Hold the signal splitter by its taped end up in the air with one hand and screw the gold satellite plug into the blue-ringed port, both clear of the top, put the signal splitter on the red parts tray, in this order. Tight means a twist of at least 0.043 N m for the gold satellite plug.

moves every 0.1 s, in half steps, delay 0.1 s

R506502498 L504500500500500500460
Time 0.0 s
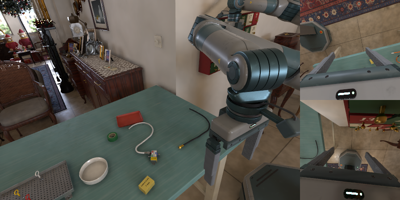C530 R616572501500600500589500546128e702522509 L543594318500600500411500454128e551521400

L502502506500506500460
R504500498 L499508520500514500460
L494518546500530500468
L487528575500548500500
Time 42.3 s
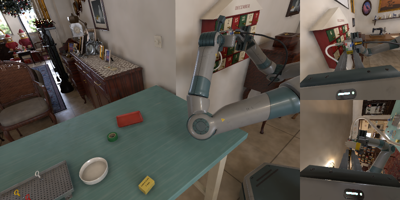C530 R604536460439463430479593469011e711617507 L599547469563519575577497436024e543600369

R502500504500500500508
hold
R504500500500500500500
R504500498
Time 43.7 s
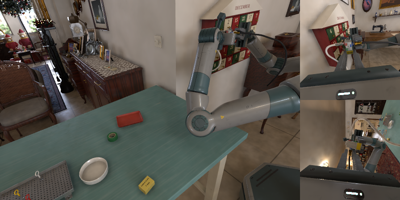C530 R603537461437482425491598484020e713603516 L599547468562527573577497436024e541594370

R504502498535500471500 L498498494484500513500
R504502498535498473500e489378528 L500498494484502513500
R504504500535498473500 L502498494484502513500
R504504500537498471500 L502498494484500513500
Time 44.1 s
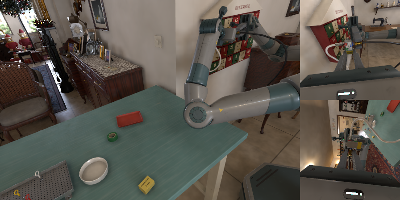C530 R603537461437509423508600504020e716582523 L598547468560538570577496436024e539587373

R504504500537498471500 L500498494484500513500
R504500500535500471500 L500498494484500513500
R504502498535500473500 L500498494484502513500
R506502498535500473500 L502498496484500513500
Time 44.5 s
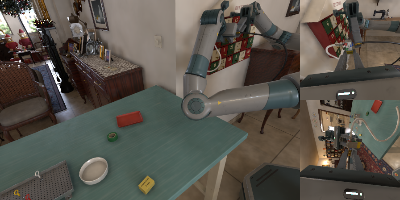C530 R603537461441535427526593525020e714562524 L597547467557549566577496436024e539580377

R506502500537498473500 L502496494484500513500
R506502500535498471500 L502496494484500513500
R504502500533498473500 L500496494486500513500
R504502498523500481500 L502496496490500508500
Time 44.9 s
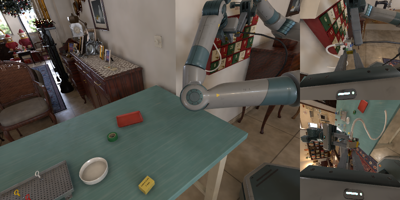C530 R603538461450559436540581543020e709544520 L596546466553559560577496436024e538573382

hold
L504498500
R506500500502500500497
R504500500
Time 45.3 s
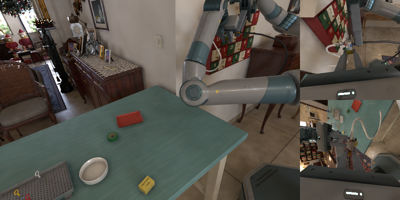C530 R603538461453564440544576547017e708539519 L596546466552562559577496436024e538572383

R504500498500500500497
hold
R504500498500500500497
hold
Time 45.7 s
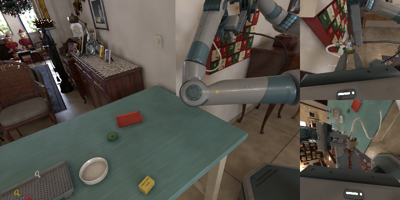C530 R603538461453564440544576548011e708539519 L596546466552562559577496436024e538572383

R504500500500500500497
hold
R504500498498500502500
R504500498488500510500 L506500500506502496500
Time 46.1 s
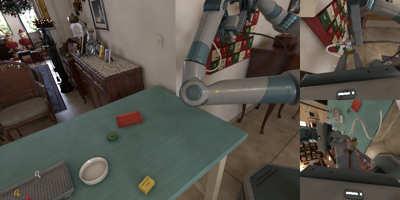C530 R603538461453564439544576547011e708539519 L596546466552562559577496437024e538572383

R504500498477502519500 L508500502512500492500
R504500498469502527500 L508502504516500489500
R504498500465502529500 L508500504516500487500
R504498498465502529500 L508498504516500487500
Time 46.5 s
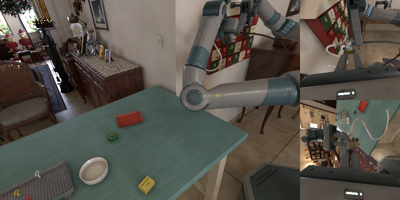C530 R603538461445547431533588534010e712553523 L597547466555554564577497436024e538576379

R504498498465502527500 L508498502516500487500
R504498498465502527500e496606498 L508498502516500487500
R504498498465500527500 L508498502515500485500
R504498500465500529500 L508498504515500485500
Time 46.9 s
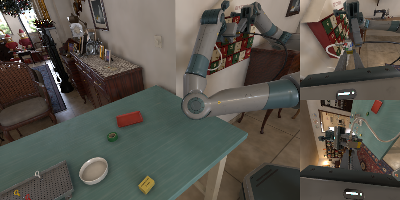C530 R603537461438522425517597515010e715572524 L597547467558544568577496436024e539583375

R504498500465502529500 L508498504517500485500
R504498500465502529500 L508498504518500487500e511550468
R504498500465502529500 L508498504518500487500
R504498500465502529500 L508496504516500487500
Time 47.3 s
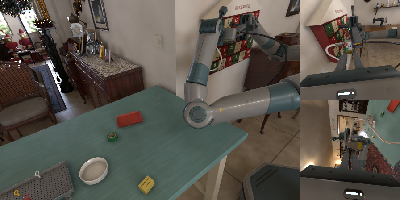C530 R603537461436495423500600494010e715592520 L598547468561533572577497436024e540589370

R506498500465502527500 L508498504515500485500
R506498502465502527500 L508498504515500485500
R506498502467502527509 L506496504516498487500
R504498502477500519500 L504496502512498492500
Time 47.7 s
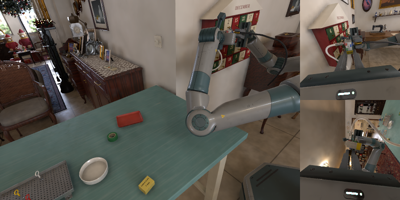C530 R603536461438469428483595474019e712612511 L599547469563521575577496436024e542596367

L504498500506500496500
R504498500508500494500 L504500498496502502500
R504502498523500481500 L504500496488502508500
R506502500535500473500 L504498496484500513500
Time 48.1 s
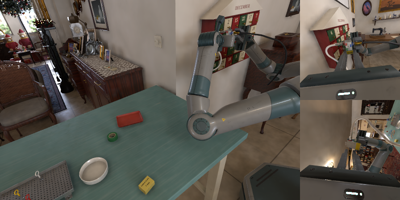C530 R603536461438469428483595474019e712612511 L598547469563521574577496436024e542596367

R504504498537498471500 L502498494485500515500
R504502498539498468500 L500498494485500515500
R502502498539498468500e491366538 L498500492483500515500
R504502500539498468500 L500500494482500513500
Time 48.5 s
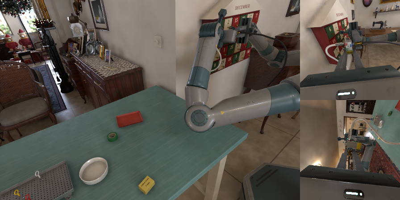C530 R603537461436498423502600496019e715590521 L598547468561534572577497436024e540588369

R506502500537498471500 L500498494482500513500
R506502500537498471500 L500498494484502513500
R504502500537500471500 L500496494485502515500
R504502498539500468500 L500498494485500515500
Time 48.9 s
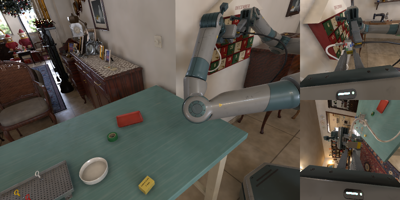C530 R603537461439526425519597518019e715569524 L597547467559545567577496436024e539581374

R504502498539500468500 L500496494483500515500
R506502498539498470500 L502498494483500515500
R506504500539498470500 L502496494484500513500
R506504500537498471500 L502498494484500513500
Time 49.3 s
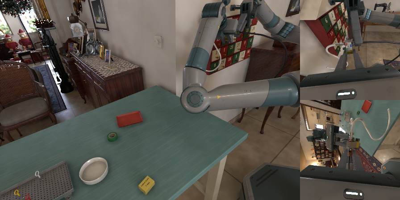C530 R603538461447553433536585539019e711549522 L597546466554557562577496436024e538574380

R504502500537500469500 L500496494484500513500
R504502498537498471500e440396442 L500496494483502515500
R504502500539498470500 L500496494483502515500
R506502500539498470500 L502496494483500515500
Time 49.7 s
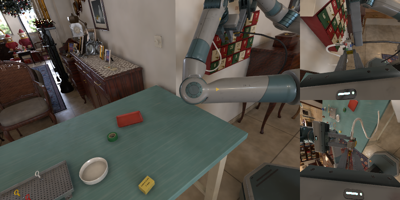C530 R603538462460575447550566556019e705530514 L596546465550567555577496436024e539567386

R506502500537500471500 L502496494484500513500
R506500500525500481500 L502496496490500508500
hold
R506502502504500498500
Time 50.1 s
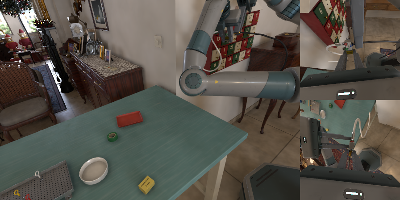C530 R604538462471587460557549566019e699519506 L595546464545573551577496436024e539563390

R506502500502500500497
R504500498
R502500496500500500497
hold
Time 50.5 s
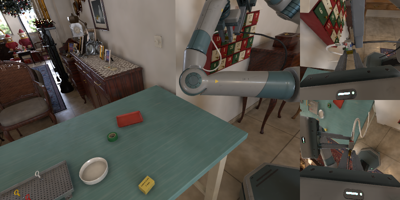C530 R604538462472587461557548566013e699519506 L595546465545573551577496436024e539563390

R504500498500500500497
hold
R506500498500500502497
hold
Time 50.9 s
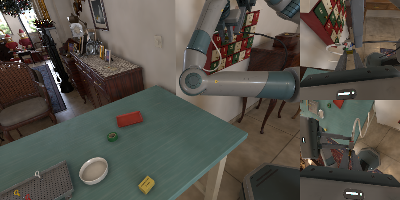C530 R604538462472587461557548566011e699519506 L595546465545573551577496436024e539563390

hold
hold
R504500498486500511500 L506500502506500496500
R504500498475502519500 L506500502512500492500
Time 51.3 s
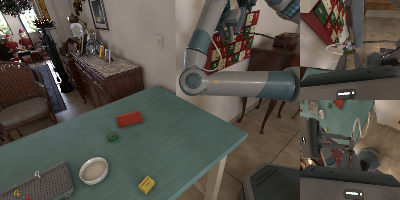C530 R604538462470586459557550565011e700520507 L595546465546573551577496436024e539563389

R504500498465502527500 L508502504516500487500
R504500498463502529500 L508502506516500487500
R502498498463502531500 L508500504516498487500
R502498496463502531500 L508500504515498485500
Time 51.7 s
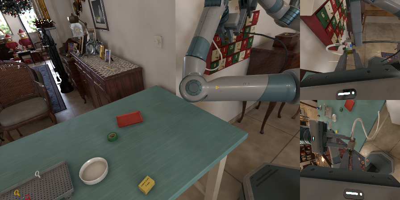C530 R603538462456569443547572552011e707535517 L596546466551564557577497436024e538569384

R502498496463500529500 L508500504517498485500
R504498498463500529500 L508500504517500485500
R504498498463500529500 L506500504518500487500
R504498498463502529500 L508500504518500487500
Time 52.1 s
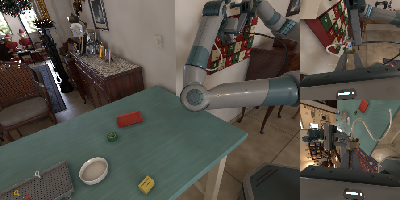C530 R603538461444546431532589533011e712553523 L597547466555554564577496436024e538576378

R506498498463502529500 L508500504518500487500
R504498498463502529500 L508498504517500485500
R504498500463502529500 L508498504515500485500
R504498500463502529500 L506498504517500485500
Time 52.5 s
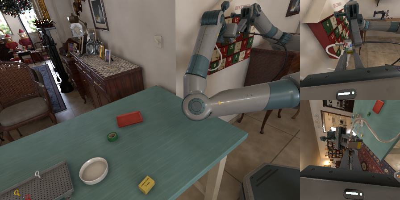C530 R603537461437519424515598512011e715574524 L598547467559543569577497436024e539582372

R506498500463500529500e483626471 L508498504517500485500
R506498500463500531500 L508498504517498485500
R506498500463502531500 L506498504517498485500
R506498502461502532500 L506498504517500485500e515552475
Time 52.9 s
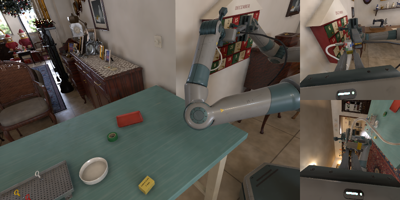C530 R603537461436490424497599490011e715595519 L598547468561531573577497436024e540589368

R506498502461502530500 L506498504517500485500
R506498502463502529509 L506496504515500485500
R506498502475500521500 L504496502512500490500
hold
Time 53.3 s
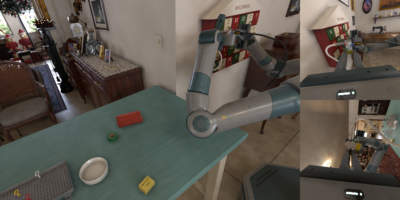C530 R603536461439464429480593470011e711616508 L599547469563519575577496436024e542596365

hold
hold
hold
R504500498502500498500
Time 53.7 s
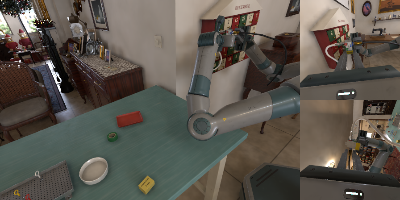C530 R603536462440462430479592469020e710617507 L599546469564518575577496436024e542596365

R502500496514500489500 L504500498494500504500
R504502496525500481500 L504500496488500510500
R504500498535498473500 L502498494484500513500
R504504500537498471500 L502498494485500515500
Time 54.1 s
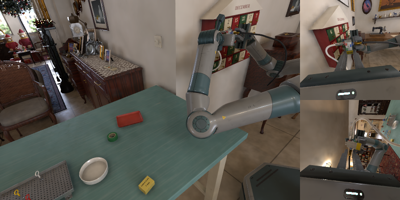C530 R603537461437476426487597479020e713607514 L599547469563524574577496436024e541592366

R504502500537498469500e502368550 L500498494485500515500
R504504498537500469500 L498500494483500515500
R504502498539500468500 L500498492483500515500
R504502498539498470500 L500498492482500513500
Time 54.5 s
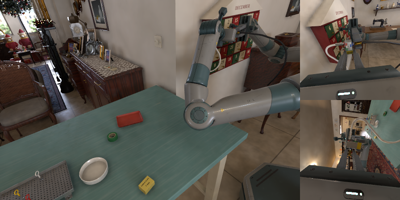C530 R603537461436505423506600501020e716584523 L598547468560537571577496436024e539585369

R504502500539498470500 L500498494484500513500
R504504500537498471500 L500498494484502513500
R504502500537498469500 L502498494485502515500
R506502500539498468500 L502496494483502515500
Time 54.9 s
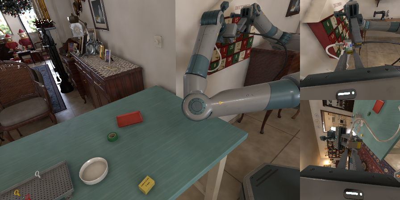C530 R603538461441533426524594523020e714563524 L597547467557548566577496436024e538578374

R506502498539500470500 L502496494483500515500
R506504498539500470500 L500496494482500513500
R504504500537500471500 L500496494484500513500
R504502500537498471500 L500496494484500513500
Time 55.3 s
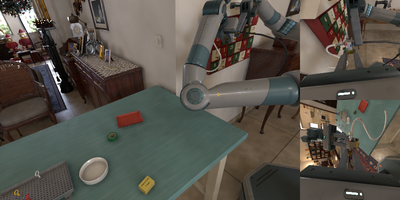C530 R603538461450559436540581543020e710543520 L596546466553559560577496436024e538572380

R504502500539498468500 L500496494485500515500
R506500500539498470500 L500496494485500515500
R506500500539498470500 L502496494485502515500
R506502500535500473500 L502496494484502513500
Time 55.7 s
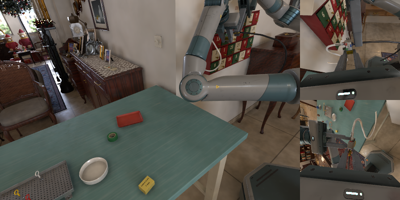C530 R603538462464579451552561560020e703527512 L595546465548569554577497436024e538565386

R506502500525500479500
L504498498494500504500
hold
R504500498502500500497
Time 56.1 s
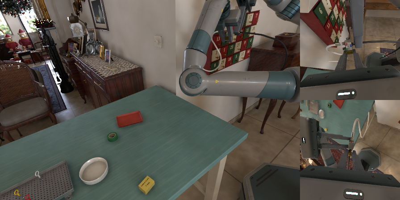C530 R604538462472587460558548566020e699520506 L595546465545573550577496436024e539562389

R504500498500500502500
R504500496500500502497
hold
R504500498500500500497
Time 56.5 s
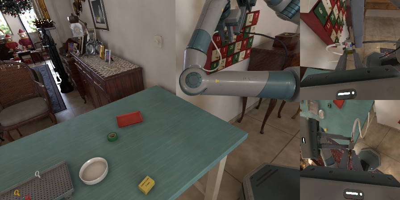C530 R604538462471587460557549566015e699520506 L595546465545574550577496436024e539562389

hold
R504500498500500500497
hold
R504500498498500502500
R504500498488500510500 L506500502506500496500
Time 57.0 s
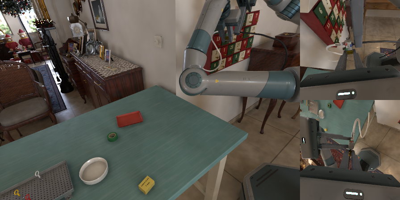C530 R604538462472587460557549566011e699520506 L595546465545573550577496436024e539562389

R504500498475500521500e507556532 L506500504512500492500
R504500498465502527500 L508502506516498487500
R504500498463502529500 L508502506515500485500
R504498496463502529500 L508500504515500485500
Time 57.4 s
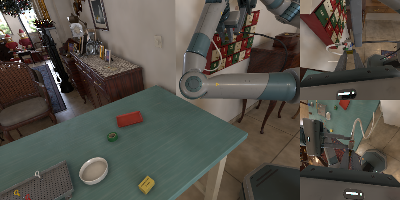C530 R603538462461577449551564557011e705530515 L596546465549568555577497436024e538567384

R502498496463502531500 L508500502517500485500
R504498496463502531500 L508500502518498487500
R504498498463500529500 L508500504518498487500
R504498498463500529500 L508500506515500485500
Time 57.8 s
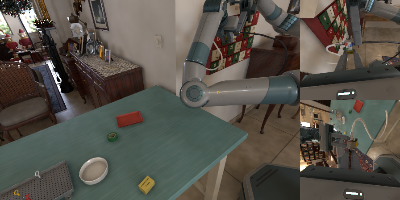C530 R603538461448555435538583540011e712548522 L597546466554558562577497436024e538573378

R504498500463502529500 L508500506515500485500
R504498498463502529500 L506500504517500485500
R504498498463502529500 L508498504517498485500
R506498498463500529500 L508498504517498485500
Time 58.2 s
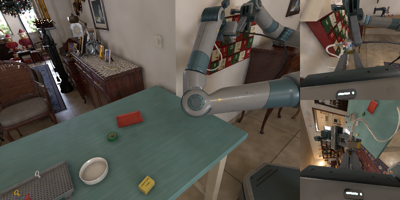C530 R603537461439529426522596520011e715568524 L597547467558547567577496436024e538580372

R506498500463502531500e489626480 L506498504518500487500
R506498500463502531500 L506498504517500485500
R506498500463502529500 L506498504517500485500
R506498500463500529500 L506498504517498485500e513548469
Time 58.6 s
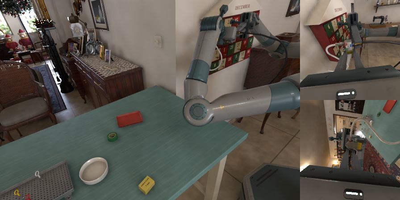C530 R603537461436501423503600498011e716590521 L598547468561535571577497436024e539586368

R506498500463500529500 L506496504517498485500
R506498502461502532500 L506498504517498485500
R506498502463502529509 L506498504515500485500
R506498502475502521500 L504496502512500490500
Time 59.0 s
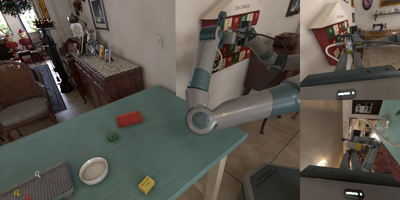C530 R603536461437473427485596477011e712612511 L599547469563523575577497436024e541593363

L504496500
R504500500496500504500
hold
hold
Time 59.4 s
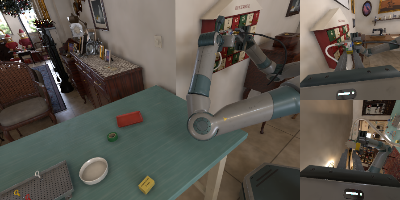C530 R603536461439462430478593469020e711617507 L599546469563518575577496436024e542595363

hold
hold
hold
hold
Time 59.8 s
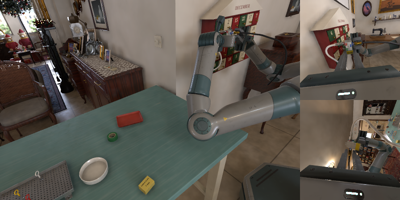C530 R603536461439462430478592469020e711617507 L599546469563518575577496436024e542595363

L506498500
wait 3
R504500498514498489500 L504498498494500504500
R504500496525498479500 L502498496488500508500
R504500498535498473500 L502498494484500513500
R506504498537500471500 L502500494485500515500
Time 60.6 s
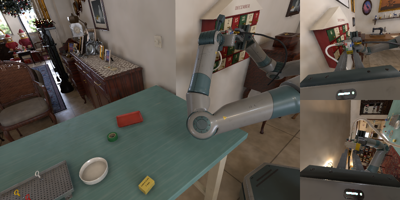C530 R603536461438473426486596477020e713606514 L599546469563523574577496436024e540591364

R504504500539498468500e504368550 L500500494485502515500
R504502498539498468500 L498498494485502515500
R502502500539498468500 L500498494482502513500
R504502498537500471500 L502498494482500513500
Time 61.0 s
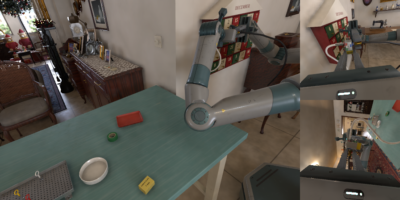C530 R603537461437501423504600499020e716584523 L598547468561535571577497436024e539584368

R504502500537500471500 L500498494482500513500
R506504500537500471500 L500498494485500515500
R506502498539498468500 L500498494485500515500
R504504498539498468500 L500496494485500515500
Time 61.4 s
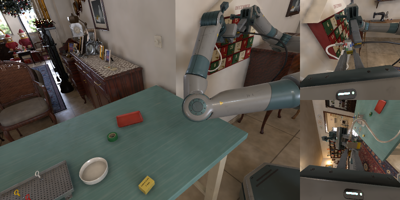C530 R603537461440529426522596520020e715563524 L597547467558547567577496436024e538577373

R504502498539498468500 L500496494483500515500
R504504500537498471500 L502496494482500513500
R506502500537498471500 L502496494484502513500
R506502500539500470500 L502498494484502513500
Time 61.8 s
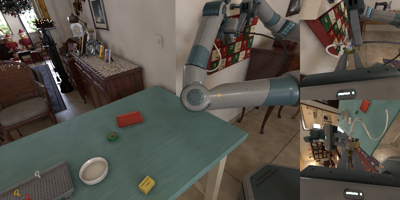C530 R603538461449556434538583541020e710544520 L597546466554558561577496436024e538571379

R506502500539500470500 L500496494485502515500
R504502500539500470500 L500496494483500515500
R504502500537498471500 L500496494483500515500
R506502500537498471500 L502496494484500513500
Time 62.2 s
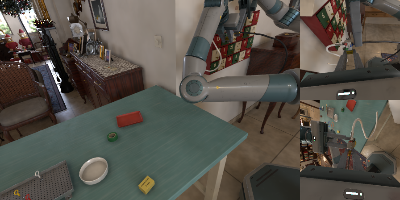C530 R603538462462577449551564558020e703527512 L596546465549568555577496436024e538564385

R506500500525500479500 L502496496490500508500
R506500498514500489500
hold
R504502500500500502497
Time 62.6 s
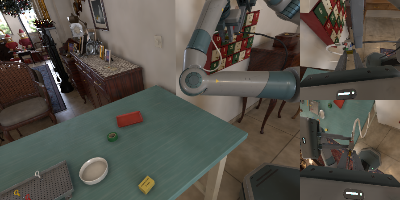C530 R604538462472587460558548566020e699519506 L595545464545573551577496436024e539562388

R504500500500500502500
R504500498500500500497
hold
R504500496500500500497
